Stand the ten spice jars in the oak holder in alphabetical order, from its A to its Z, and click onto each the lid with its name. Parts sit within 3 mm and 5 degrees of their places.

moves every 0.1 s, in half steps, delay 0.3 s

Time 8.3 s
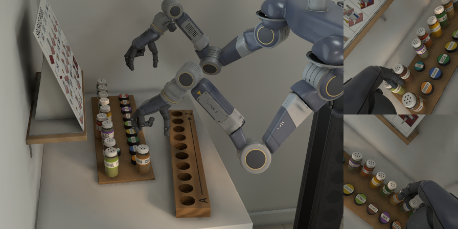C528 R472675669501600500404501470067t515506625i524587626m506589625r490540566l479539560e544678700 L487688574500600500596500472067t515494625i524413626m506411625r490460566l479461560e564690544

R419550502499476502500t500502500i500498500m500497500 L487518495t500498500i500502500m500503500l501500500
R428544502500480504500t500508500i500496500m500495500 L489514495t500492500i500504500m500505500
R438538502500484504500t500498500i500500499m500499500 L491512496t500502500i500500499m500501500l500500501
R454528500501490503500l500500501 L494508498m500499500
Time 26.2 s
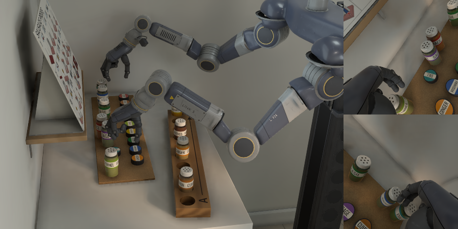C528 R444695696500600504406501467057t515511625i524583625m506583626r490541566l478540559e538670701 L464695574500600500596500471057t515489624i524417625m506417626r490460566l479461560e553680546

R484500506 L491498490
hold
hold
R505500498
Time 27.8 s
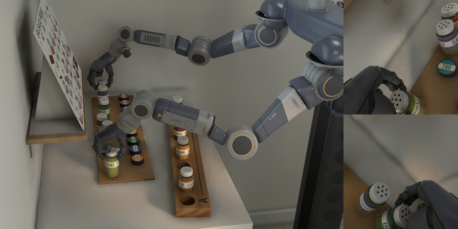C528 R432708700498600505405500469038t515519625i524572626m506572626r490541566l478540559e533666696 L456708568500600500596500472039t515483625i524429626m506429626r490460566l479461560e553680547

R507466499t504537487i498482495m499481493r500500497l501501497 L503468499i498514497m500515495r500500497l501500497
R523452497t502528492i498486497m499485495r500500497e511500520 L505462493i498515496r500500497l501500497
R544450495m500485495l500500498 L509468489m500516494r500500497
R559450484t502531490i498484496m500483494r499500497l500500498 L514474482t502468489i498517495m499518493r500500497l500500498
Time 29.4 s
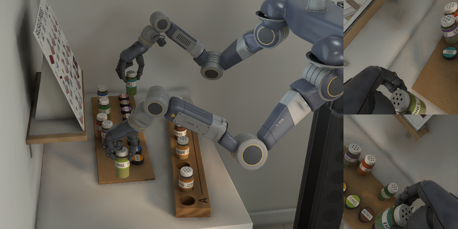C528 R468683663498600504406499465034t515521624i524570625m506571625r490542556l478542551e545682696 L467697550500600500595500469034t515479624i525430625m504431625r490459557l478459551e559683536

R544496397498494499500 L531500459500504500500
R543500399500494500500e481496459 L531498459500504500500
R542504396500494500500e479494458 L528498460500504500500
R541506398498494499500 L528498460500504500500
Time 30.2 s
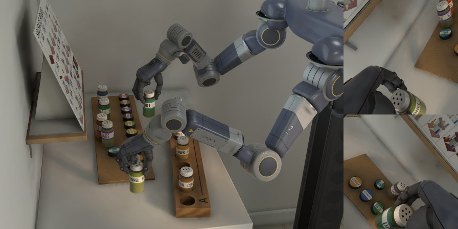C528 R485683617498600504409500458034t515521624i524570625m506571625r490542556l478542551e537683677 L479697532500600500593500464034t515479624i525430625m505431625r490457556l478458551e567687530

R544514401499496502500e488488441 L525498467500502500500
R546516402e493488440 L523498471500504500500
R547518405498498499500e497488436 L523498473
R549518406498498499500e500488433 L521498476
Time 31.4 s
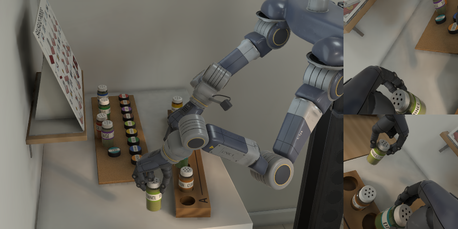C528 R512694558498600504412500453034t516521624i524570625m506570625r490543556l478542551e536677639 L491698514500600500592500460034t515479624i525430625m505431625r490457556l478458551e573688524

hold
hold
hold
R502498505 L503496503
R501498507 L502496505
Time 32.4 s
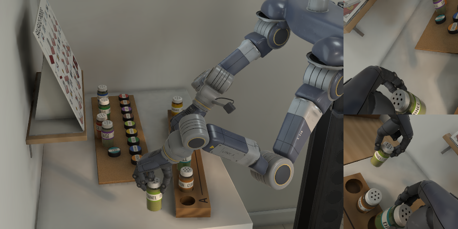C528 R513694557498600503412500453034t516521624i524570625m505570625r489543556l478542551e536677639 L491697515500600500592499460034t515479624i525430625m505431625r490457556l478458551e573688524

R508530501
R504532502
R501532503 Li496522493m501519493
R503534503
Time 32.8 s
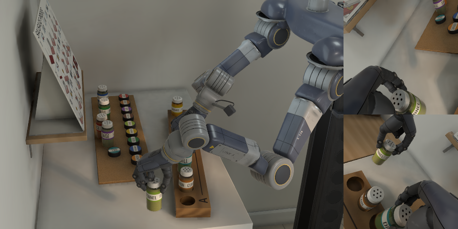C528 R514698557498600505412501453034t516521624i524571625m505570625r489543556l478542551e537679639 L491697515500600500592499460034t515479624i525430625m505431625r490457556l478458551e573688524

R501528503
R501522503
R501510503e498498506
hold
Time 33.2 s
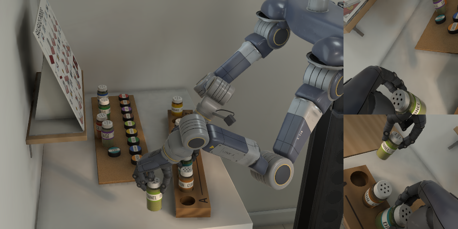C528 R514705557498600505412501453034t516521624i524571625m505570625r489543556l478542551e539682641 L491697515500600500592499460034t515479624i524430625m505431625r490457556l478458551e573688524

hold
Rt502539485
Rt501530491i498484496m500485495
Rt500511498i499495499m500495499
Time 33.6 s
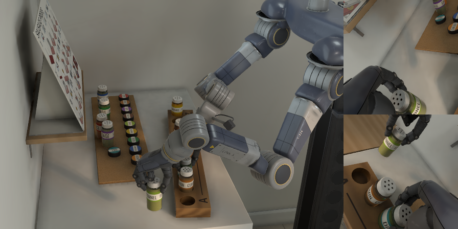C528 R514707557498600505412501453034t516521624i524571625m505570625r489543556l478542551e539682642 L491697515500600500592499460034t515479624i524430625m505431625r490457556l478458551e573688524

R503496503t501499500i500501500m500501500
R503494503t501498500i500502500m500502500 L502496505
R502490501t501497500i500503500m500503500 L503496508
R502476501t500497500i500504500m500504500 L504496515
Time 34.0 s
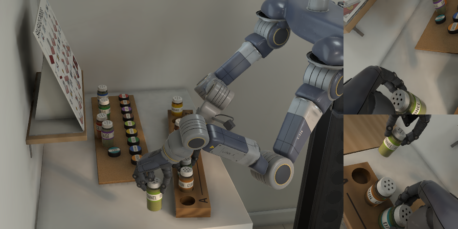C528 R514707557498600505412501453036t515520625i524571625m505571626r489543556l478542551e539682642 L491697515500600500592499460034t515479624i524430625m505431625r490457556l478458551e573688524

R499462506t499490500i500511500m500511500r500498503l501498502 L506494522
R487458521t499492500i500508500m501509500r501497504l500499503 L505494530
R471464538t499495500r500498507l501498505 L505494539
R454470552t500500499l500499503 L507496551
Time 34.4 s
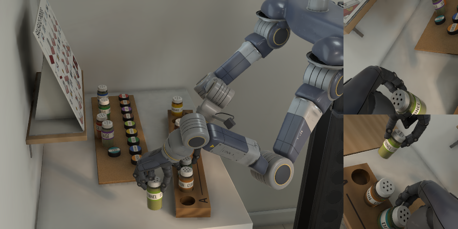C528 R514704557498600505412501453044t516516625i524576625m505575626r489543556l478542551e538680641 L491697516500600500592500460034t515479624i524430625m505431625r490457556l478458551e573689525

R443474563498498499500t500501500r500499503l501498503 L507496560
R433480569498496499500r500500502l501499503 L508494567
R427484573r500500502e486498559 L511494572
R424488576500496500500e487496560 L512494575
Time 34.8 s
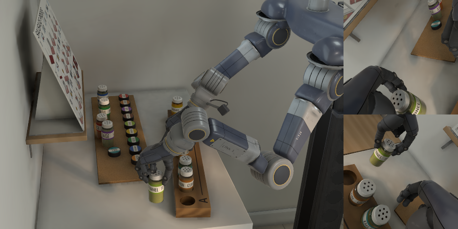C528 R506697566498600505412501453057t515510624i524582625m506583626r490540563l478540556e535680648 L492696525500600500592500460034t515479624i524430625m505431625r490457556l478458551e574691529

R421492577498496499500r500500502l500500501e493498558 L513494577
R421496577498496499500r500500501l500500501 L516494579502500501500
R421498577498494499500 L519496578
R421498577498494499500 L521496572
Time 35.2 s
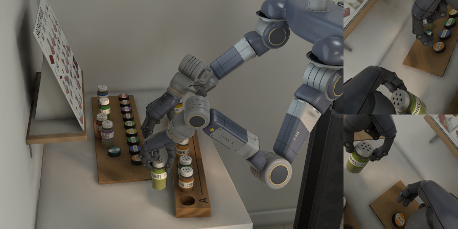C528 R490694582499600504414501450057t515511625i524582625m506583626r490540565l479539559e533679661 L494695541500600500592500460034t515479624i524430625m505431625r490457556l478458551e575694534

R419500577498494499500 L525494569
R420502575497494501500 L527496564
R421504573497496501500 L530496556
R424504572498496499500 L534496547e509508508
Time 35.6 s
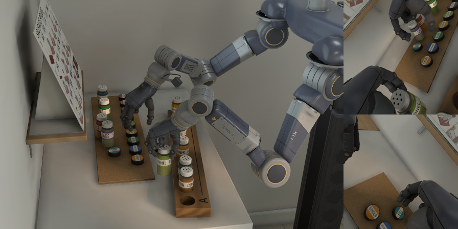C528 R472693599500600503416501446057t515511625i524582625m506583626r490540566l479539559e532678670 L498695557500600500592500460034t515479624i524430625m505431625r490457556l478458551e576697539

R427502569 L536496537
R437504560499498502500 L535496526i496523492
R446504549499498502500e486474512 L533498519
R460502537 L528498512
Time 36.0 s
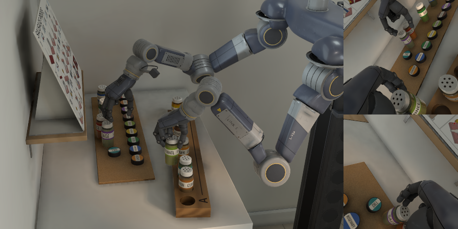C528 R455695615501600501418501443057t515511625i524582625m506583626r490540566l479539559e530674675 L505694569500600500592500460034t515479624i524430625m505431625r490457556l478458551e578699542

R474500526 L521498507
R488500512 L513498501
hold
hold
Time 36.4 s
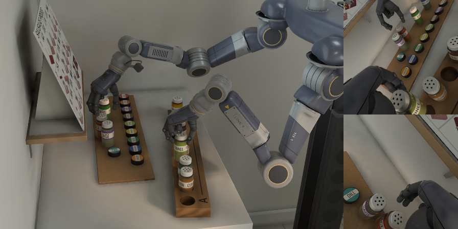C528 R444695625500600500418500442057t515511625i524582625m506583626r490540566l479539559e528670677 L511694572500600500592500460034t515480624i524430625m505431625r490457556l478458551e581701544

hold
hold
hold
R503498499
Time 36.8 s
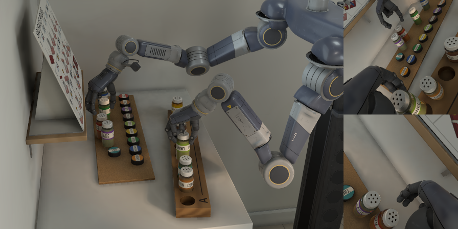C528 R443696626500600500418500442057t515511625i524582625m506583626r490540566l479539559e528669677 L512694572500600500592500460034t515480624i523430625m505431625r490457556l478458551e581701544

R503498497 L503500499
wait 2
L503498499
hold
R502508501t500505500i500495500m500494500 L503504499
R498528499 L505516498504500502500
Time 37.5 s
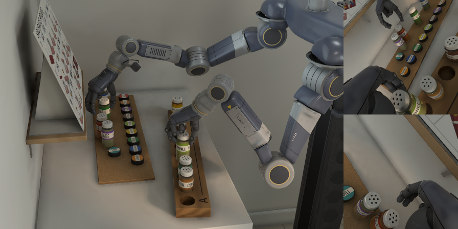C528 R443696625500600500418500442057t515511625i524582625m506583626r490540566l479539559e528669677 L512694572500600500592500460034t515480624i523430625m505431625r490457556l478458551e581701544

R499544497i500495500m500494500 L507526499
R501548498t500504500i500495500m500494500 L505530498t503460484m501519492
R502538501t500504500i500495500m500494500 L503534499
R502526501t500504500i500495500m500494500 L502536501
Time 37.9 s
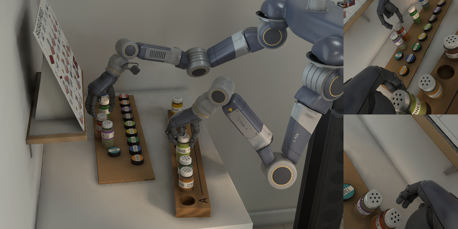C528 R442701625500600500418500442048t515515625i524578625m506577626r490540566l479539559e529671676 L513697572500600502592501460034t515480624i523430625m505431625r490457556l478458551e585703545

R502514501t500504500i500495500m500494499 L502532501
Rt499500500i500495500m500499499 L503524499
R504500500t500501499i500499500m500498499 L503516499
Rt501517496i499494498m500492497r500500499l500501499
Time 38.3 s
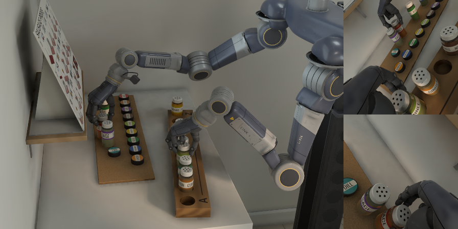C528 R442708625500600500418500442039t515518625i524572625m506571626r490540566l479539559e530674675 L513705572500600502592501460034t514480624i523430625m506431625r490457556l478458551e591706547

Rt503533491i498487496m499485495r500500497l501500498
Rt504542485i498481494m499480492l501500497
Rt504540485i498481494r500500497l501500497
Rt504540485i498480494m500479492r500500497
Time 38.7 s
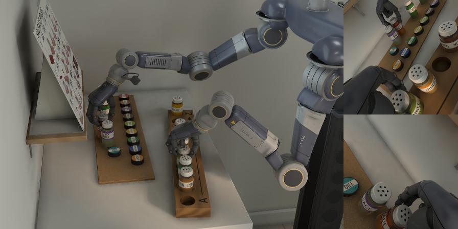C528 R442708625500600500418500442036t515520624i524570625m506570625r490540565l479539558e530674675 L513707572499600502592502460034t514480624i523430625m506431625r490457556l478458551e593706548

Rr500500497l500500498 Lt502469491i497517495m501514495
R502484501r500500497l500500498 Lt500489498i499506499m500505499
R504468500 L502500501t500501500i500499500m500499500
R514456504r500501497l500501498 L502498501t500502500i500498500m500498500
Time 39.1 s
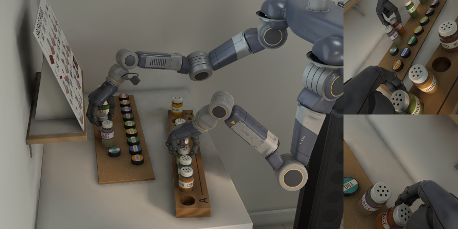C528 R442708625500600500418500442034t516521624i524570625m506570625r490540561l479539555e530674675 L513707572499600502592501460034t514480624i523430625m506431625r490457556l478458551e593706548

R529454508 L503492499t500502500i500496500m500497500
R547456507 L503476499t500503500i500496500m500496500
R560460502498502499500r500501498l500501499 L501460498t501509500i500488500m500489500r500502504l500502504
R571470491498504499500e519520521 L491452490t501507500i500491500r500501503l500501503
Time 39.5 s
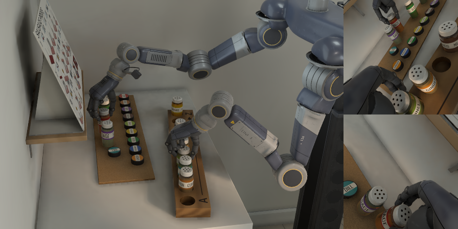C528 R445700626500600500418500442034t516521624i525570625m506570625r490541558l479540553e530673677 L513706572500600502592501460040t514483624i524427625m506428625r490457556l478458551e592706548

R580476482501504498500 L479452478t501504500r500502507l501502506
R587484474501504498500r500502499l500501499 L455460474l500500503
R591490469500506500500 L430468475t500499500r500500504l500500503
R596494465500506500500 L412476478r500500502l500500502
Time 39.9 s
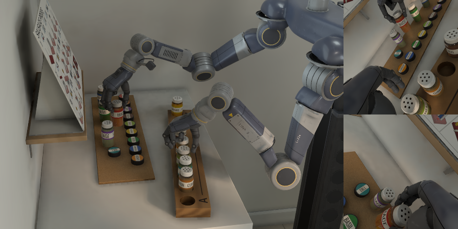C528 R460693624500600500417500444034t516521624i525570625m506570625r490541556l478541552e535678682 L510697570499600502592501460058t515490624i524417625m506418625r490459560l478460554e584702544

R597496461501506498500 L400484479r500500502
R598500459501506498500 L395490481497500501500
R596504458501506498500e517520486 L394496483l501500501
R592506459501504498500 L393500485r500500501
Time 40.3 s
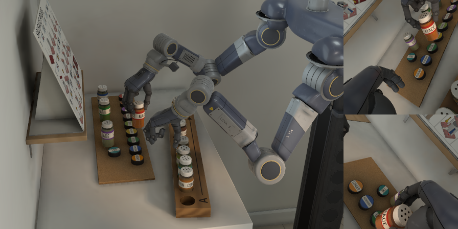C528 R480691617499600500415499448034t516521624i525570625m506570625r490543556l478542551e541686681 L491692565500600502592500460057t515489624i524417625m506417625r490459565l478460558e569693540

R586506461501504498500 L393502487
R576504465 L399504487l500501501
R567504470500502500500 L409506489497500503500
R552504479 L430506492
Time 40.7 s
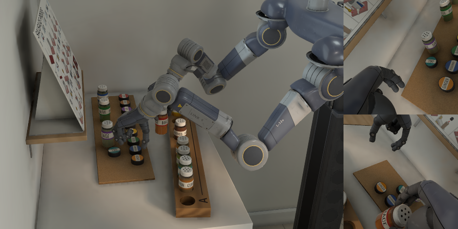C528 R499693608500600500412500452034t516521624i525570625m506570625r490543556l478542551e545691677 L468691561501600501592500460057t515489624i524417625m506417625r490459566l479460559e555680540

R536502487 L452504495
R520502493 L475504498
hold
hold
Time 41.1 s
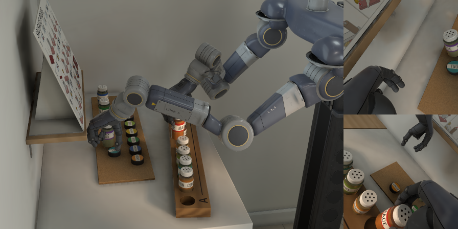C528 R510694603500600500412500453034t516521624i525570625m506570625r490543556l478542551e547693673 L451693560501600500592499460057t515489624i524417625m506417625r490460566l479461560e547667543

hold
hold
hold
R500498500
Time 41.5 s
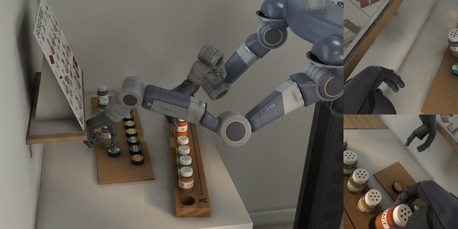C528 R511694602500600500412500453034t516521624i525570625m506570625r490543556l478542551e547693673 L450693560500600500592500460057t515489624i524417625m506417625r490460566l479461560e546667543

hold
R502498501
hold
hold
R506514501501500498500
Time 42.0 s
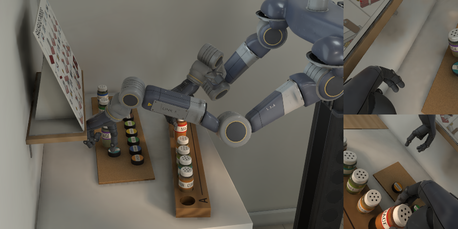C528 R511694602500600500412500452034t516521624i525570625m506570625r490543556l478542551e547693673 L450693560500600500592500460057t515489624i524417625m506417625r490460566l479461560e546667543

R509528499503500499500
R506534501503500499500
R504534502
R502534501e521512511
R502532501e519512510
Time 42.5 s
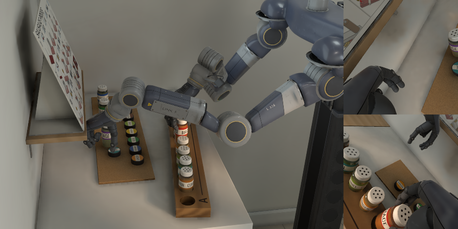C528 R512699602501600501412501453034t516521624i525570625m506570625r490543556l478542551e550695674 L450693560500600500592500460057t515489624i524417625m506417625r490460566l479461560e546667543

R504528502e519512506
R504522500
R502512501
hold
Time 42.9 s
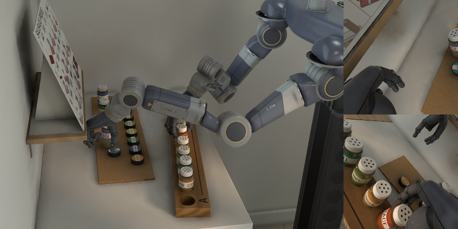C528 R512706602501600502412502452034t516521624i525570625m506570625r490543556l478542551e555698675 L450693560500600500592500460057t515489624i524417625m506417625r490460566l479461560e546667543

hold
hold
R502500501t502521495i498490498m500489497
R502498501t500501500i500500501m500499500 L504500500
Rt500499500i500501500m500501500 L506500501500498500500
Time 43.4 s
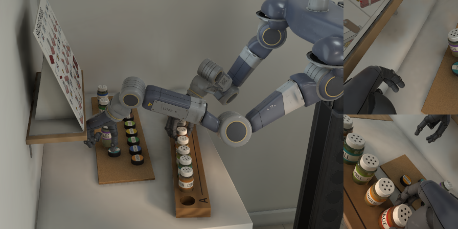C528 R512707602501600501412501452034t516520624i525570625m506570625r490543556l478542551e556699676 L450693560500600500592500460057t515489624i524417625m506417625r490460566l479461560e546667543

R502494501t500498500i500502500m500503500 L506500502
R502478501t500497499i500504499m500504499 L505500509500498500500
R501458503t500493500i500508500m500508500r500499502l500499501 L504502517
R488446517t500491500i500510500m500510500r500497503l501497503 L504502526500498500500
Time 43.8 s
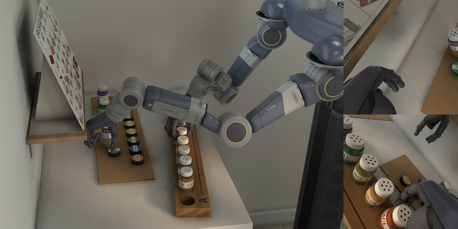C528 R512707602501600502412502452039t516518625i525572626m507571626r490543556l478542551e556699676 L451693560500600500592500461057t515489624i524417625m506417625r490460566l479461560e547668543

R473442532t500495500i499507500r500498506l500499504 L503502534500496500500
R454446548r500499504l500499503 L502502542500496500500
R437456556500498500500l500501504 L500502550500496500500
R426468562500496500500r500500502l501499504e478472536 L499502558500496500500
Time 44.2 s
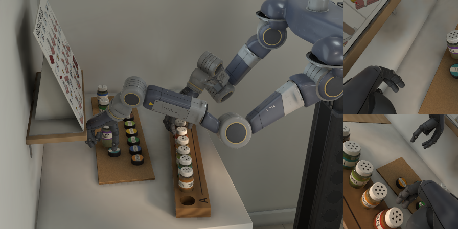C528 R510698605501600501412501452055t516510624i525581625m507581625r490541558l478540553e549694675 L451694564500600500593500462057t515489624i524417625m506417625r490460566l479461560e547669545

R418478565499496502500t500501500l501499504 L499502563500496500500
R415488566499496502500r500500502 L500502565500496500500
R413496565500494500500r500500502 L500500567500494500500
R412502564499494502500 L497500568e489484530
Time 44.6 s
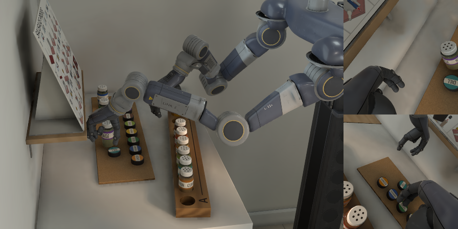C528 R495689617501600501413502451058t515510624i524582625m507583625r490541562l478539558e544689682 L451695575500600500594500465057t515489624i524417625m506417625r490460566l479461560e546669550

R412506563499494502500r500500502 L497500568500496500500
R413510561499494502500 L498500566500496500500
R413512561499494502500 L499500565501496503500
R413514561499496502500 L499500558
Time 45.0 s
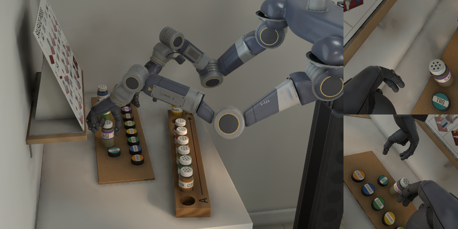C528 R476689632501600501415501447057t516511624i524582625m507583625r490540565l479539559e542684688 L450696590501600500595499468057t515489624i524417625m506417625r490460566l479461560e544667557

R414514559499496502500 L499498554500498500500
R421516553 L500498546500498500500
R429514548501498503500 L501498538
R448510536 L502498527
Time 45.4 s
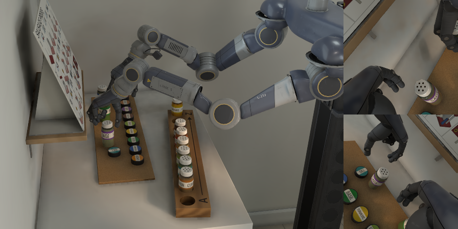C528 R456692646501600500417501444057t516511624i524582625m507583625r490540566l479539559e537677690 L449696604500600500596500471057t515489624i524417625m506417625r490460566l479461560e542663565

R465506522 L502498516
R483504510 L503498508
hold
L503498497500498500500
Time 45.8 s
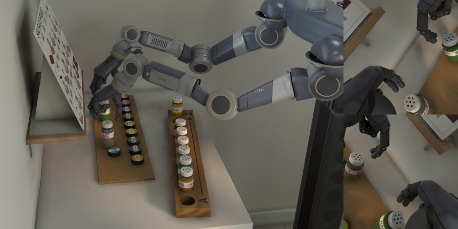C528 R442695656501600500418500442057t516511624i524582625m507583625r490540566l479539559e532670689 L448696612500600500596500471057t515489624i524417625m506417625r490460566l479461560e542661570

hold
hold
hold
hold
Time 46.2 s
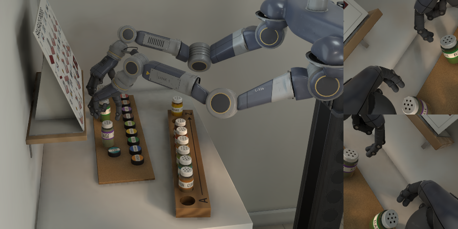C528 R440696657500600500418500442057t516511624i524582625m507583625r490540566l479539559e531670689 L448696612500600500596500472057t515489624i524417625m506417625r490460566l479461560e542660570

R503496497
R504496495 L506496496
hold
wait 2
R503518497t499505500i500496500m500496500e502502501 L502520496t500496500i500504500m500504500
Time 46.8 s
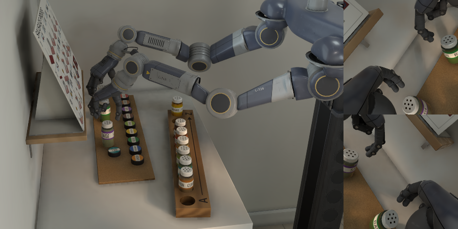C528 R440696656500600500418500442057t516511624i524582625m507583625r490540566l479539559e531670689 L448696612500600500596500472057t515489624i524417625m506417625r490460566l479461560e542661570

R505538498i500495500m500495500e506510501 L502540496t500495500i500505500m500505500
R504548500t500505500i500495500m500495500 L503548497t500495500i500505500m500505500
R503544499t500504500i500495500m500495500 L503544497t500496500i500505500m500505500
R503532497t500504500i500495500m500495500 L503532497t500496500i500505500m500505500
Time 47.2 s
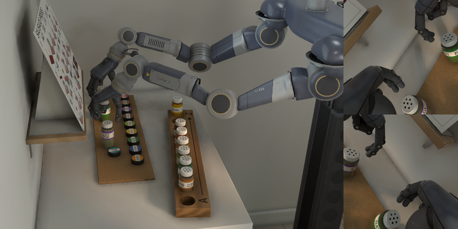C528 R440700656500600500418500442050t515514624i524579625m507580625r490540566l479539559e533671689 L448700612500600500596500472051t515487624i524420625m506420625r490460566l479461560e542662570

R503518497t500504500i500495500m500495500 L503520499t500496500i500505500m500505500
R503508499t500504500i500496500m500495500 Lt500496500i500505500m500505500
Rt500499500i500496500m500495500 L505502498t500496500i500505500m500505500
Rt500506499m500497499 Lt500499500i500501500m500501500
